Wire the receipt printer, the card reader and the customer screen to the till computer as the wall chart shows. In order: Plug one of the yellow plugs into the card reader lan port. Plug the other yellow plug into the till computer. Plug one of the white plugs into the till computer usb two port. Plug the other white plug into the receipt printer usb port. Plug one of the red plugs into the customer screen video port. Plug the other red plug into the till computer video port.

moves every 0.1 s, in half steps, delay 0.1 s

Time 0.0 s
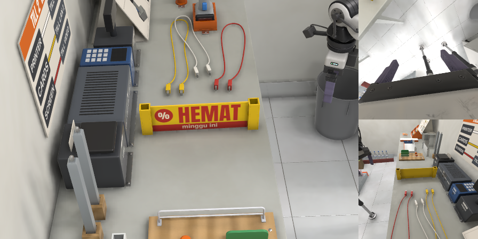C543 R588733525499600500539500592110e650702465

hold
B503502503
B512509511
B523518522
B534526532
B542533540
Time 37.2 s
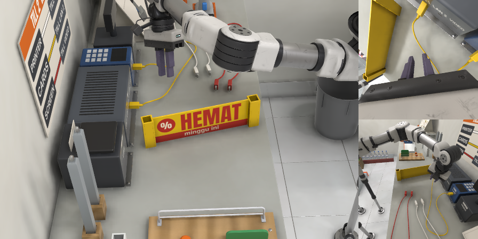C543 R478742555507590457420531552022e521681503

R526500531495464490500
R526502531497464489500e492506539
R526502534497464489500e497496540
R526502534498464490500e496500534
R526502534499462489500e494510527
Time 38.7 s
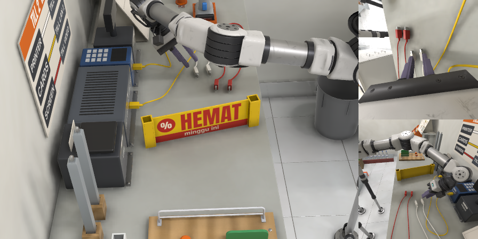C543 R496751580556581482417553481022e517691518

hold
R500500500
hold
R499504501500500500497
R500510503
R499514504
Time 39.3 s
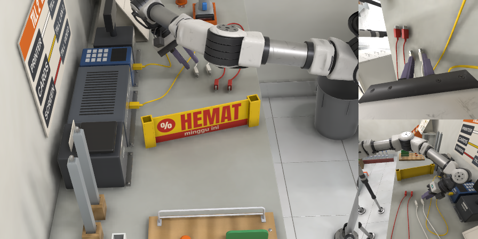C543 R496753580556581482417553481022e516692519

R500516506
R500516506500502500500
R500518503
R501518501
R503520497
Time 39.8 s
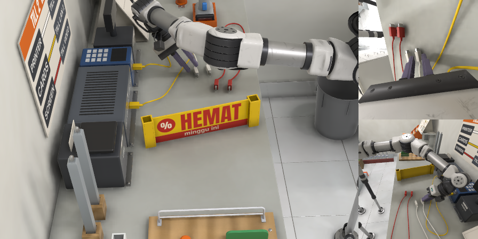C543 R496758581556581482417553482019e516695520

R503514494
R501508496
hold
hold
R504504498
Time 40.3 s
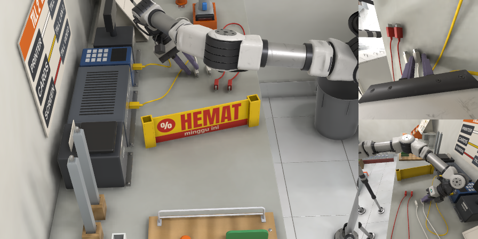C543 R496759581556581482417553482019e516696519

R508504500
R510504501
R508506500
R508504500
R507504498
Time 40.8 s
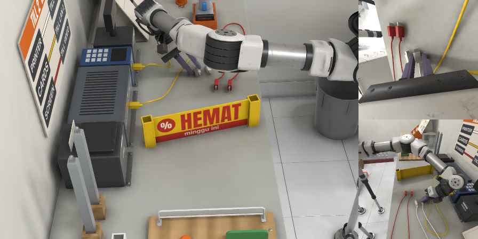C543 R498759581556581482417554482019e516695519

R506504500499500504500
R506504500498500509500
R506504500497500516500
R506506500495500520500
R506506500494500522500
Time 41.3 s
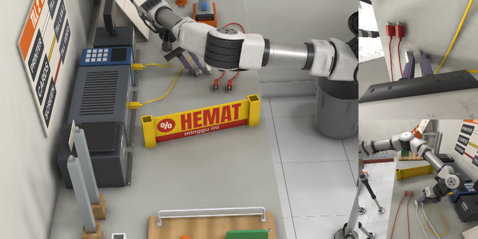C543 R500759581549585481413546481019e516693517

R503506500495500520500
R503504500496500513500
R501504499499500504500
hold
hold
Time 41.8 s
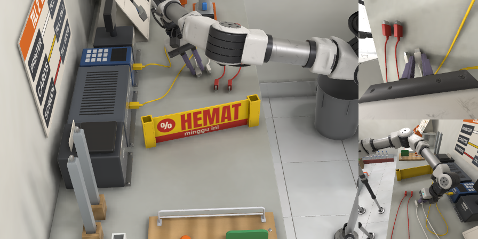C543 R500760581538590478408534480018e517688515

R501502499501500499497
hold
hold
R500502500499500499500
hold
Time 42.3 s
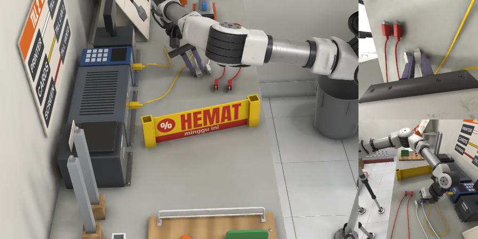C543 R500760581538590479408534480017e517688515

R500502500
R500502500499500507500
R500504500497500519500
R500506500494500527500
R500506500493500532500e513458501
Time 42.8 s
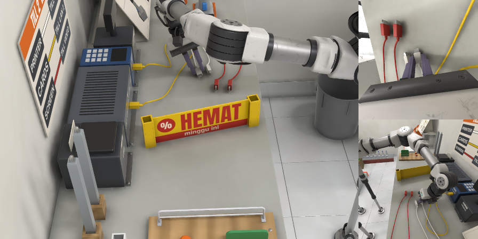C543 R500760581531592476406526480017e518686515

R501506499493500532500
R501506499493500532500e505484497
R500504500494500524500
R500504500499500513500e498504496
hold
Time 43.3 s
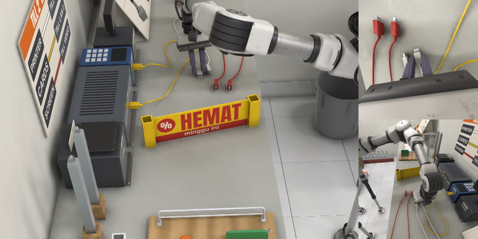C543 R500761581507595471402500479017e520679515

R500502500
hold
R500490500500500500492
R500470500500500500492e503494494
R495444493500506500492e502498483
R489428479499516499500e507488471
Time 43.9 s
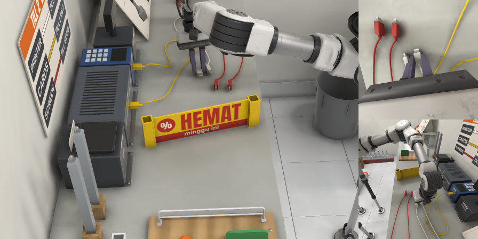C543 R500758581506596471402500479017e520679514

R482434466499524499500e511478467
R478458459499532499500
R475484453499538499500
R474498450499540499500
R473500452499538501500
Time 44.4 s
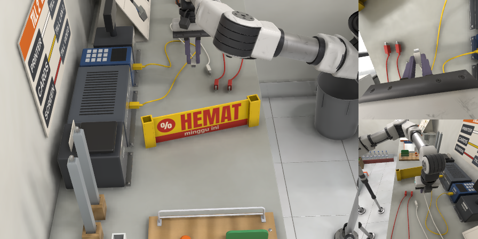C543 R496746572499595470400500503016e523675505

R473498452499538501500
R473500452500540500500
R474500450500540500500e510522444
R476500452500538500500e509530441
R475500453500538500500e514520445
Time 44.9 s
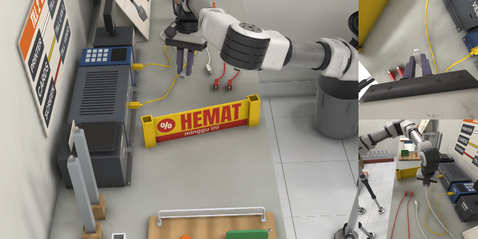C543 R488745558487595472409500541016e526678489

R472500453499538501500
R475502453497540500500
R475500453497540500500
R475500453500538500500
R475500453501538501500
